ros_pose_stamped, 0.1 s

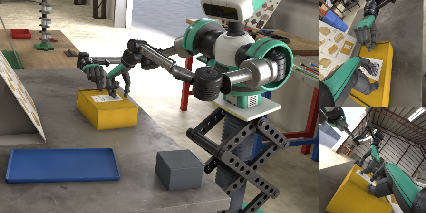R 529 -259 96, 7 72 -69, 6 69 73, 0, tips 17 38 123, 16 62 126, 7 44 74, -10 40 66, -22 39 59. L 496 -143 101, -11 15 -98, -59 79 19, 33, tips 14 -25 124, 25 -76 126, 6 -70 125, -10 -40 66, -21 -39 60. Base. Camera 1295 1407 688, -51 -79 -34, -86 51 9
right_pose: {position: {x: 0.5292, y: -0.2593, z: 0.0964}, orientation: {x: 0.044, y: 0.918, z: 0.394, w: 0.022}}
right_gripper: {position: 0.0000}
right_thumb: {thumb_x: 0.0171, thumb_y: 0.0380, thumb_z: 0.1228}
right_index: {index_x: 0.0156, index_y: 0.0620, index_z: 0.1257}
right_middle: {middle_x: 0.0066, middle_y: 0.0438, middle_z: 0.0743}
right_ring: {ring_x: -0.0100, ring_y: 0.0400, ring_z: 0.0661}
right_little: {little_x: -0.0216, little_y: 0.0391, little_z: 0.0593}
left_pose: {position: {x: 0.4962, y: -0.1427, z: 0.1013}, orientation: {x: 0.313, y: -0.945, z: -0.091, w: 0.027}}
left_gripper: {position: 0.0333}
left_thumb: {thumb_x: 0.0144, thumb_y: -0.0247, thumb_z: 0.1240}
left_index: {index_x: 0.0247, index_y: -0.0763, index_z: 0.1265}
left_middle: {middle_x: 0.0060, middle_y: -0.0696, middle_z: 0.1248}
left_ring: {ring_x: -0.0097, ring_y: -0.0403, ring_z: 0.0661}
left_little: {little_x: -0.0212, little_y: -0.0395, little_z: 0.0600}
base: {forward: 0.0000, left: 0.0000, turn_left: 0.000}

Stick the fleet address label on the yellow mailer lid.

right_pose: {position: {x: 0.5315, y: -0.2572, z: 0.0857}, orientation: {x: 0.046, y: 0.918, z: 0.393, w: 0.021}}
right_gripper: {position: 0.0318}
right_thumb: {thumb_x: 0.0071, thumb_y: 0.0055, thumb_z: 0.1253}
right_index: {index_x: 0.0155, index_y: 0.0611, index_z: 0.1257}
right_middle: {middle_x: 0.0066, middle_y: 0.0439, middle_z: 0.0743}
right_little: {little_x: -0.0214, little_y: 0.0392, little_z: 0.0593}
left_pose: {position: {x: 0.4908, y: -0.1265, z: 0.0994}, orientation: {x: 0.312, y: -0.944, z: -0.099, w: 0.032}}
left_gripper: {position: 0.0316}
left_thumb: {thumb_x: 0.0145, thumb_y: -0.0247, thumb_z: 0.1240}
left_index: {index_x: 0.0248, index_y: -0.0723, index_z: 0.1259}
left_middle: {middle_x: 0.0060, middle_y: -0.0697, middle_z: 0.1248}
left_ring: {ring_x: -0.0098, ring_y: -0.0397, ring_z: 0.0658}
left_little: {little_x: -0.0210, little_y: -0.0395, little_z: 0.0601}
